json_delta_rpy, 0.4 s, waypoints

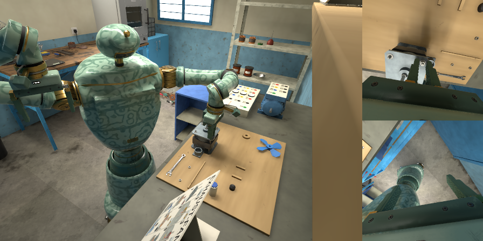R 318 -278 316, 0 0 -100, 0 -100 0, 110. L 455 270 120, 0 0 -100, 47 -88 0, 17. Base. Camera 946 -193 633, -71 44 -56, 51 86 3

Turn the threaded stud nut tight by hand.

{"right": {"position": {"x": -0.1, "y": 0.1, "z": 0.0}}, "left": {"position": {"x": -0.3, "y": 0.0, "z": 0.2}, "rotation": {"roll": 0.0, "pitch": 0.0, "yaw": 54.4}}}
